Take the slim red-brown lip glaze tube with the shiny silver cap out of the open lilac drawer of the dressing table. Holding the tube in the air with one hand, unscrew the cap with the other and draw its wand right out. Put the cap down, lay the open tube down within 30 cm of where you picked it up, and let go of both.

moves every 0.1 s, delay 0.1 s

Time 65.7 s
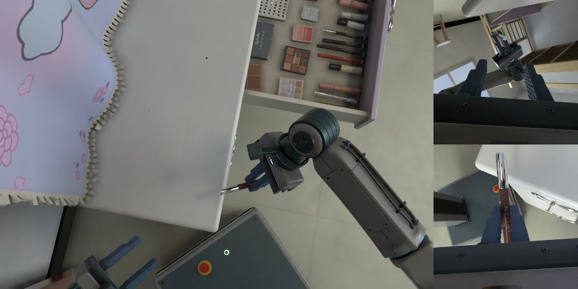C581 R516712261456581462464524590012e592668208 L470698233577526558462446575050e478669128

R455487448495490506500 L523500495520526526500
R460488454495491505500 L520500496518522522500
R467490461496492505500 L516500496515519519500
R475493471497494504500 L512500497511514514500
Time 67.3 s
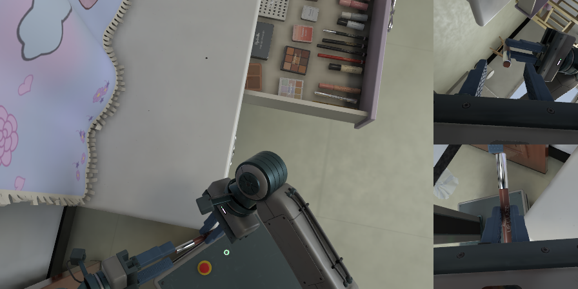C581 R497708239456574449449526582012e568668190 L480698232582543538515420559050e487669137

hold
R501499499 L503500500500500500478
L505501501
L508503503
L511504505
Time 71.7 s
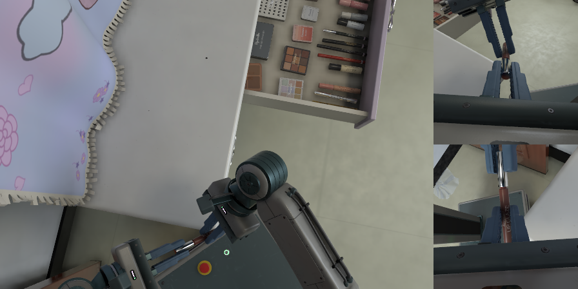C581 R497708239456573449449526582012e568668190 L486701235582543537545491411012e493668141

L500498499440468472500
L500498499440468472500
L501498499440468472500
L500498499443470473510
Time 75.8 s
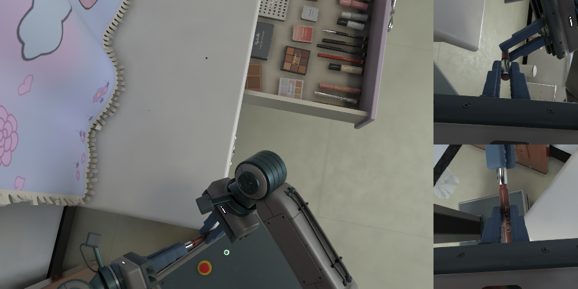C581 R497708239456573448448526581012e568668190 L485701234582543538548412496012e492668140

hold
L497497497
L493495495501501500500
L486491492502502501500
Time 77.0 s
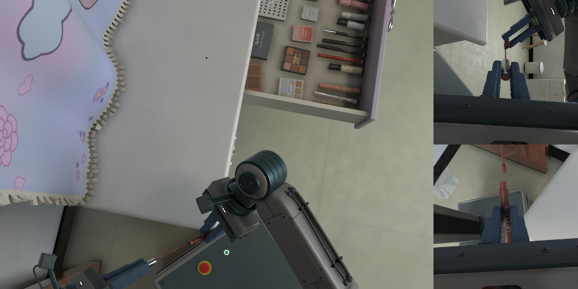C581 R497708240456574449450526582012e569668191 L467693228580543542554419479012e472669128

R523504526502505497500 L491518537537487521500
R532506537503507496500 L497524545541485523500
R540509546504509495500 L500527547542484525500
R545510553505511494500 L501526546540484525500
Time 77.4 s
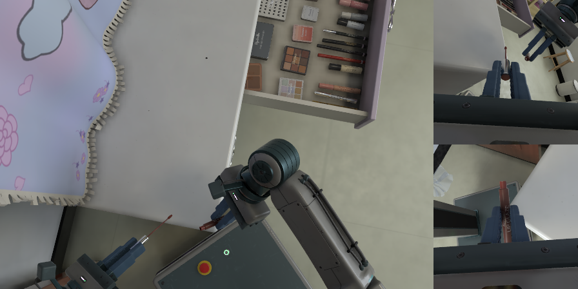C581 R506710250456577454456526586012e580669200 L464699241564535569574446459012e479668128

R548510556506511494500 L501525542538484524500
R549510558506512493500 L501523538534485522500
R550510559506512493500 L500523534530487519500
R550511559506512493500 L501525529524489515500
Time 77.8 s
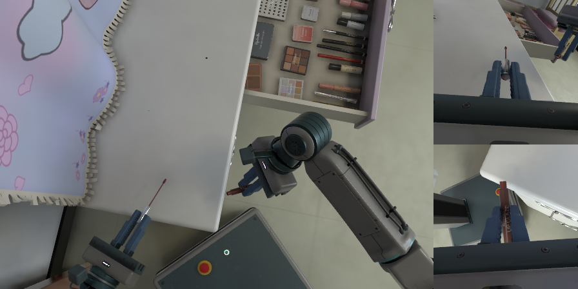C581 R521714268457583465469523592012e599667215 L465707253545516588589483458012e487668134

R550510559507512493500 L501528523518491512500
R550511559507512493500 L502530516512494508500
R550510559507512493500 L502530511
R551510559506512493500 L502526506
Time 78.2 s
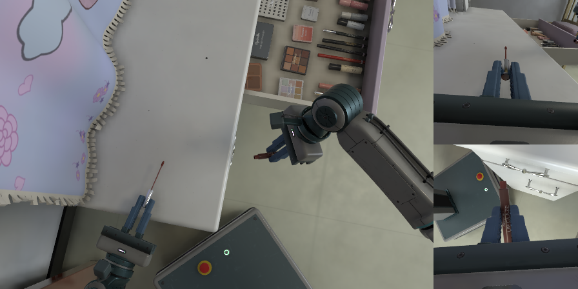C581 R536718287459588476483519597012e614660229 L465716260537506593593499463012e487669142

R551510559506512493500 L501521503501499501500
R551510559506512493500 L500514501
R551509559507512492500 L500509500500500500514
R551509559507512492500
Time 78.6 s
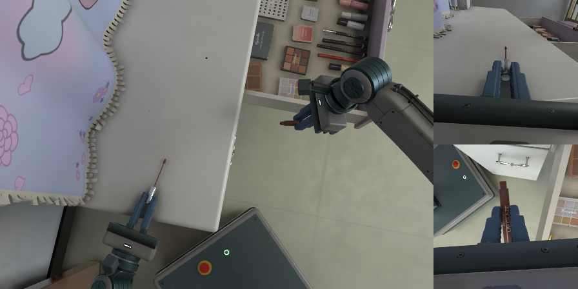C581 R550721303463592485495514599012e621654238 L465722261536505593593500464012e485670144

R551509558507512492500 L500501499500500500500
R551510558507512493500
R550511557507512493500
R548516552506511493500
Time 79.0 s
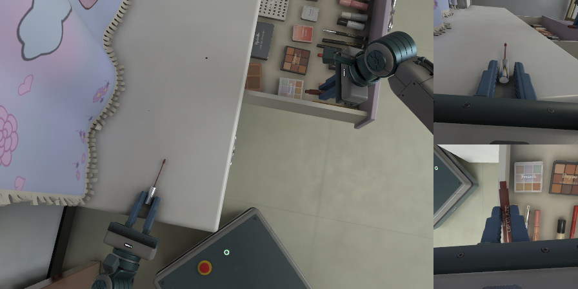C581 R568725324470595497510507599012e626648249 L466722261536505593593500464026e485670145

R544522545505510494500
R539530535504508495500
R533537525504506496500
R524541514
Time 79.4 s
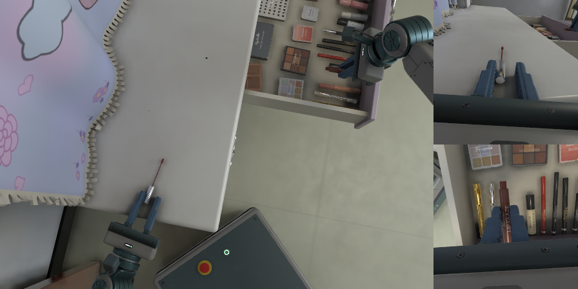C581 R581733337475597504520501598012e622648255 L466722261536505593593500464026e485670145

R518540505
R511533500
R507524498
R503514497
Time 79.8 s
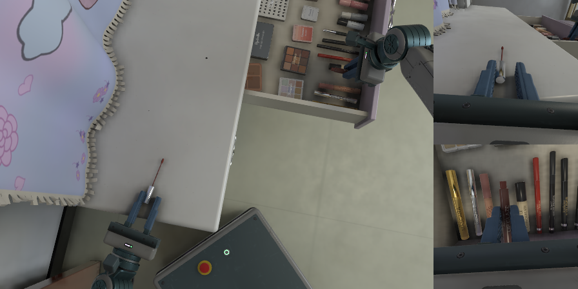C581 R586745339476597505521500598012e617651256 L466722261536505593593500464026e485670145

hold
R500501499
hold
hold
hold
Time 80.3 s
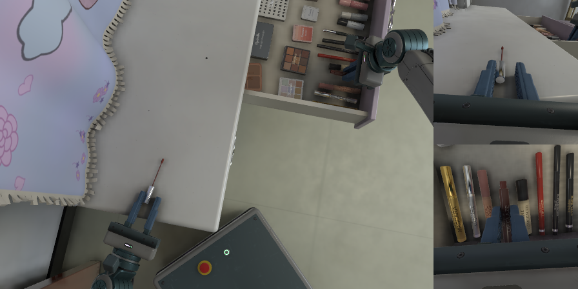C581 R587747338476597506521500598012e615652257 L466722261536505593593500464026e485670145

hold
hold
R499497499
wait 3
R500499499 L499499498
R500501499 L498498498
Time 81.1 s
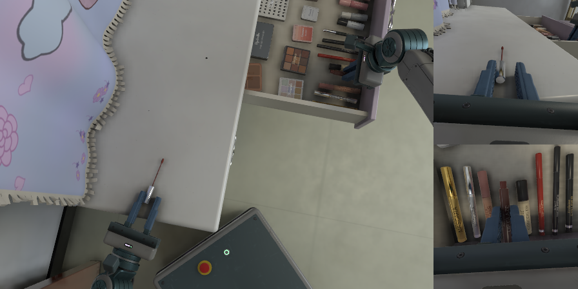C581 R587747338476597505521500598012e615652256 L466722261536505593593500464026e485670145

R500503499 L497495497
R500505498 L496491495499500500534
R500507498 L494486490497500501500
R500508498499499500500 L493481486495501502500
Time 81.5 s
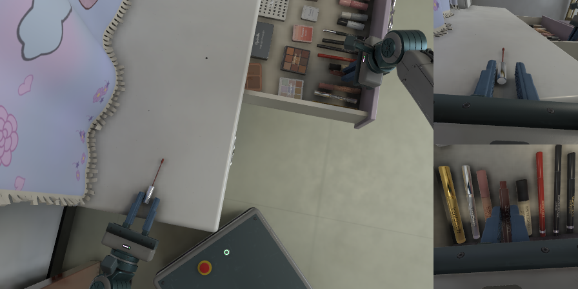C581 R587748338476597505521500598012e614652257 L464720260536506593593499464026e485670143

R500509498 L492478480491501504500
R499510498 L491476477488501505500
R499509499500500499500 L491476473484501506500
R500508499 L491476471482500507500
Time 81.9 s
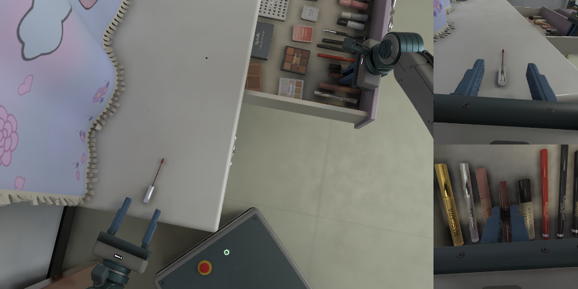C581 R586752338476597504520501598012e611653258 L462714254537519591593500463060e488668134

R501506499 L491478472482499507500
R500505499 L492481475484498507500
R500503500 L494485481488499505500
R499502500500500500510 L496490487491499504500
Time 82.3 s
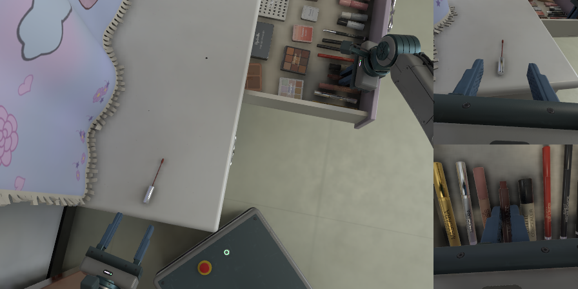C581 R587754338477597504521500598012e609654259 L460708246534538586593500464060e490666126

R499500500500500500504 L497493492
hold
R500499498
hold
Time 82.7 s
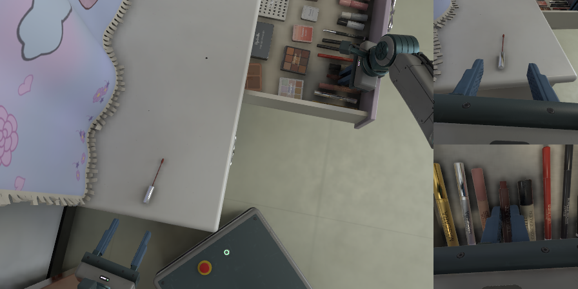C581 R587755338477597504521501598016e609654259 L459706244533543584593500464060e491665124

hold
hold
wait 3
R500496499
R500493499
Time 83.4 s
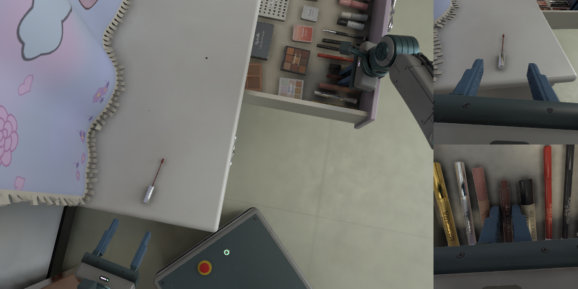C581 R587755338477597504521501598016e609654259 L459706244533543584593500464060e491665124

R500487500
R499480500501500500500
R497470500
R495460501502500499540
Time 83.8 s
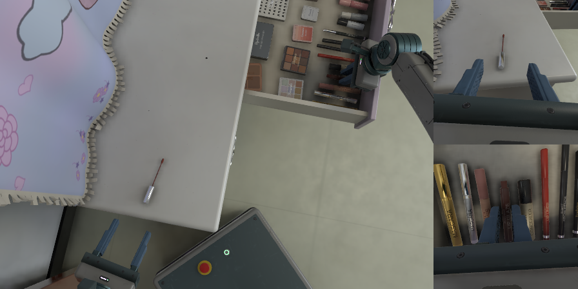C581 R586750338477597505521500598016e613653257 L459706244533543584593500464060e491665124

R494452502505501497540
R492448503509502495540
R492447504514504492534
R492449505519505490500
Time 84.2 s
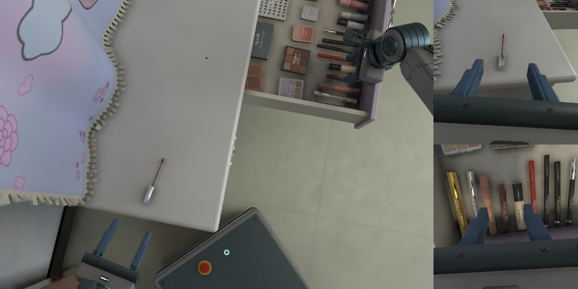C581 R585735340482598513522491597060e623648253 L459706244533543584593500464060e491665124

R492454505521505490500
R493460506521505491500
R495469505517504494500
R496478503513503496500
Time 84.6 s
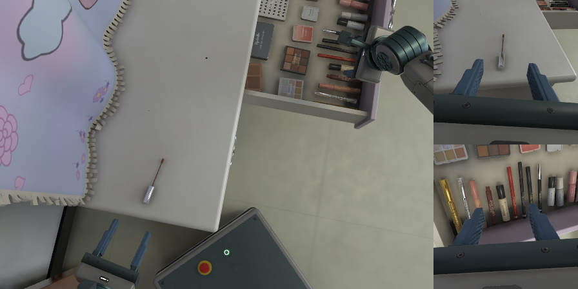C581 R583723341493594532525471592060e628646248 L459706244533543584593500464060e491665124

R497487502508502498500
R498493500
hold
hold
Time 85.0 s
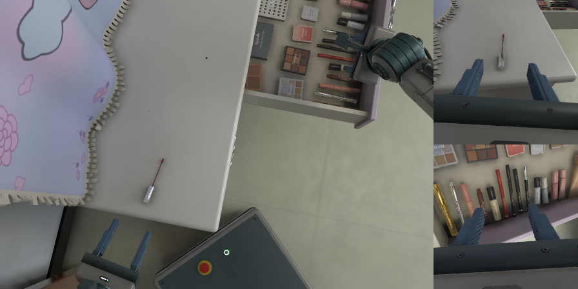C581 R582719342496591541526462589060e630645246 L459706244533543584593500464060e491665124

R500498499
hold
hold
hold
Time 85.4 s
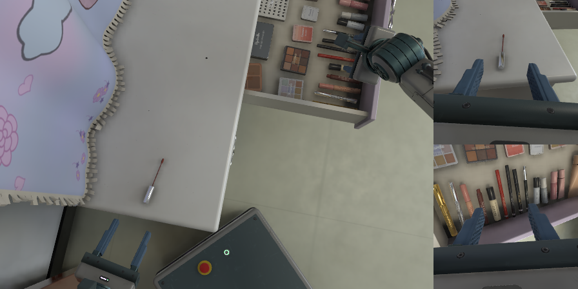C581 R582719342496591541526462589060e630645246 L459706244533543584593500464060e491665124

hold
hold
hold
hold
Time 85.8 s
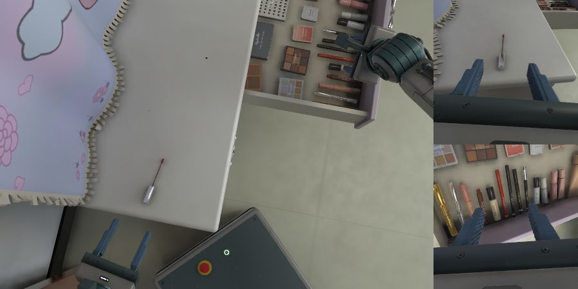C581 R582719342496591541526462589060e630645246 L459706244533543584593500464060e491665124

done
